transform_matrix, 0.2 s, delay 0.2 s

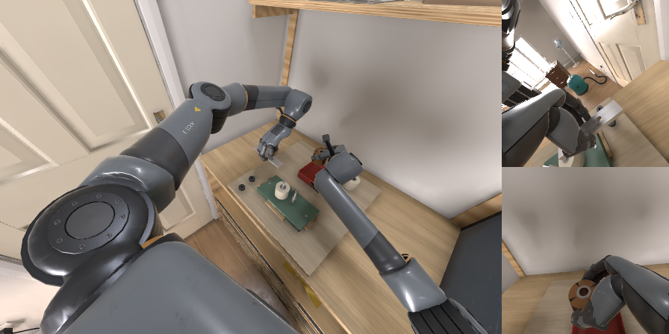R 682 75 184, 37 62 -69, 86 -52 0, 47, tips 16 12 124, 26 74 125, 6 77 125, -13 42 57. L 573 258 175, -4 1 -100, 95 -31 -4, 22, tips 17 -27 123, 25 -66 125, 6 -66 125, -14 -43 56. Base. Camera 117 44 639, 57 37 -73, 55 -84 0
right matrix: 0.354 0.857 0.374 0.682 0.595 -0.515 0.617 0.075 0.722 0.004 -0.692 0.184; gripper: 0.047; thumb: 0.016 0.012 0.124; index: 0.026 0.074 0.125; middle: 0.006 0.077 0.125; ring: -0.013 0.042 0.057
left matrix: 0.313 0.949 -0.040 0.573 0.950 -0.313 0.014 0.258 0.001 -0.042 -0.999 0.175; gripper: 0.022; thumb: 0.017 -0.027 0.123; index: 0.025 -0.066 0.125; middle: 0.006 -0.066 0.125; ring: -0.014 -0.043 0.056
base: 0.000 0.000 0.000

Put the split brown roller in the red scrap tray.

right matrix: 0.325 0.881 0.343 0.724 0.611 -0.473 0.635 0.068 0.722 0.003 -0.692 0.134; gripper: 0.033; thumb: 0.020 0.044 0.116; index: 0.024 0.055 0.120; middle: 0.006 0.060 0.119; ring: -0.013 0.041 0.057
left matrix: 0.313 0.949 -0.040 0.573 0.950 -0.313 0.014 0.258 0.001 -0.043 -0.999 0.175; gripper: 0.008; thumb: 0.020 -0.052 0.114; index: 0.024 -0.053 0.120; middle: 0.006 -0.054 0.120; ring: -0.013 -0.043 0.056
